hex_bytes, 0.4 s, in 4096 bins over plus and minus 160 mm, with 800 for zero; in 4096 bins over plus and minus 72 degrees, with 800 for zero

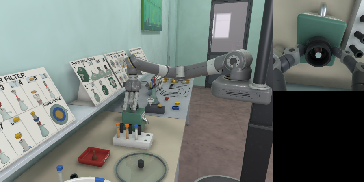R -27 440 1203, 0 100 -1, -19 -1 -98, 55, tips 0 -41 176, 30 125 157, 0 38 178, -30 119 162. Camera 1397, -1 28 96, 100 2 0

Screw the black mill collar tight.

7FF80180080C804942C258008DB7C380079E84E8006A178F8007AC854
